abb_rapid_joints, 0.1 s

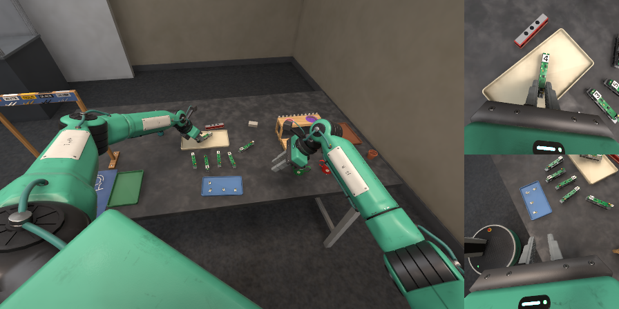R joints 56 -3 -52 62 -109 84 -61, 631 157 164, -19 54 -82, 94 33 0, 26. L joints 62 56 -87 54 -76 34 -26, 724 578 37, 51 -13 -85, -24 -97 0, 14. Torso joints 734. Camera 126 44 726, 60 35 -72, 50 -86 0
T_ROB_R: MoveAbsJ [55.8,-2.6,-52.3,61.6,-108.6,84.2,-61.0], vmax, fine, tool0;
T_ROB_R: g_MoveTo 25.8;
T_ROB_L: MoveAbsJ [61.8,56.0,-87.3,54.3,-75.9,33.8,-25.8], vmax, fine, tool0;
T_ROB_L: g_MoveTo 14.0;
Set_torso [733.5];

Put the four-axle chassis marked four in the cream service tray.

T_ROB_L: MoveAbsJ [61.1,55.5,-87.1,53.6,-75.5,33.4,-26.4], vmax, fine, tool0;
T_ROB_L: g_MoveTo 0.0;
